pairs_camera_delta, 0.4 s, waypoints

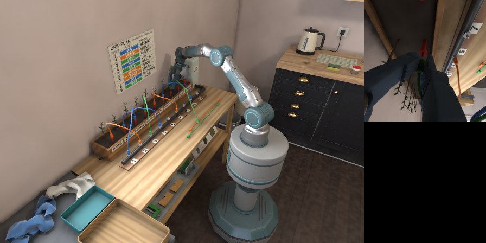R -73 -250 1744, -29 93 25, 69 38 -62, 12. Base. Camera 1001, -1 -80 -60

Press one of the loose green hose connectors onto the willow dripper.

position x=+1 y=+3 z=+1 rotation rx=-0.1 ry=+0.0 rz=+0.0 grip=-12
